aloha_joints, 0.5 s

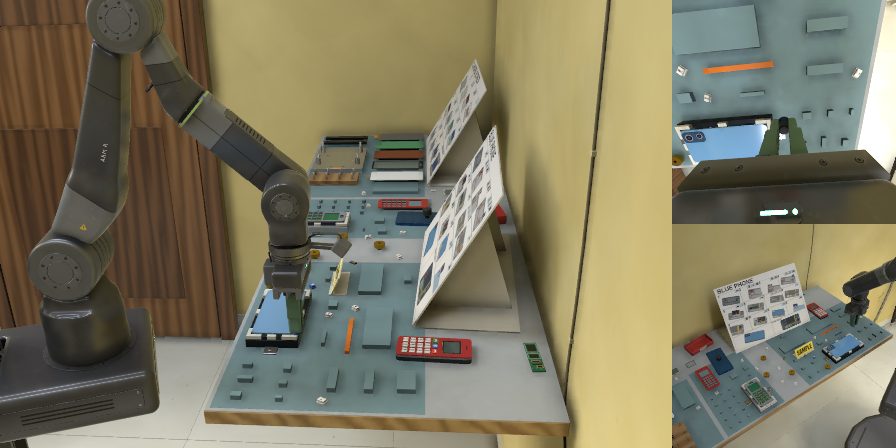R joints 16 28 105 0 46 6, 415 -173 69, 0 -1 -100, -37 -93 0, 12. Torso joints 393. Base. Camera 222 -1244 712, 23 89 -39, 96 -26 -4
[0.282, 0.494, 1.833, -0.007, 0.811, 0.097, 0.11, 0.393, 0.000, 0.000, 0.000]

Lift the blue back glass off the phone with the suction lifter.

[-0.005, 0.411, 1.938, -0.003, 0.792, 0.380, 0.00, 0.393, 0.000, 0.000, 0.000]
